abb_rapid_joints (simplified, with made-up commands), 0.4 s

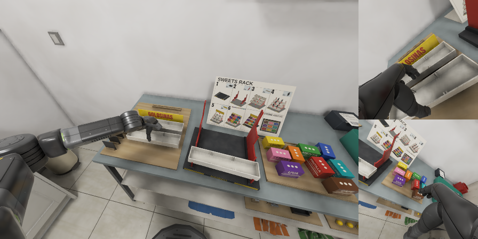R joints 104 138 -70 139 94 -80 19, 166 -478 291, 0 0 -100, 95 -30 0, 96, tips 15 -12 123, 21 106 124, 4 106 125, -13 107 122, -28 104 102. L joints 68 48 -83 101 39 -57 58, 544 195 76, 7 -1 -100, -99 12 -7, 80, tips 15 1 124, 23 -94 125, 6 -94 125, -10 -40 66, -22 -39 60. Torso joints 315. Base. Camera 85 7 612, 73 7 -68, 9 -100 0
T_ROB_R: MoveAbsJ [103.9,137.9,-70.2,139.2,93.5,-80.2,18.7], v10, fine, tool0;
T_ROB_R: g_MoveTo 96.0;
T_ROB_R: Set_thumb [15.0,-12.1,123.1];
T_ROB_R: Set_index [21.1,105.7,124.2];
T_ROB_R: Set_middle [4.0,106.4,125.3];
T_ROB_R: Set_ring [-12.5,106.8,121.6];
T_ROB_R: Set_little [-28.2,104.4,102.2];
T_ROB_L: MoveAbsJ [68.3,47.8,-82.7,100.7,39.0,-57.1,57.9], v10, fine, tool0;
T_ROB_L: g_MoveTo 79.8;
T_ROB_L: Set_thumb [14.9,0.5,124.3];
T_ROB_L: Set_index [23.4,-94.4,124.9];
T_ROB_L: Set_middle [6.2,-94.1,125.4];
T_ROB_L: Set_ring [-9.7,-39.9,66.2];
T_ROB_L: Set_little [-21.5,-39.2,59.7];
Set_torso [315.4];
Set_base [0.0,0.0,0.0];

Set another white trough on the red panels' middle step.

T_ROB_R: Set_thumb [14.9,-12.0,123.1];
T_ROB_R: Set_index [21.1,105.6,124.3];
T_ROB_R: Set_middle [3.9,106.3,125.3];
T_ROB_R: Set_ring [-12.6,106.7,121.6];
T_ROB_R: Set_little [-28.2,104.3,102.2];
T_ROB_L: MoveAbsJ [67.4,47.4,-82.8,100.0,38.0,-56.4,58.2], v10, fine, tool0;
T_ROB_L: g_MoveTo 80.1;
T_ROB_L: Set_thumb [15.3,1.2,124.4];
T_ROB_L: Set_index [23.4,-94.5,124.9];
T_ROB_L: Set_middle [6.1,-94.8,125.1];
T_ROB_L: Set_little [-20.9,-39.3,59.8];
Set_base [0.1,0.0,0.0];
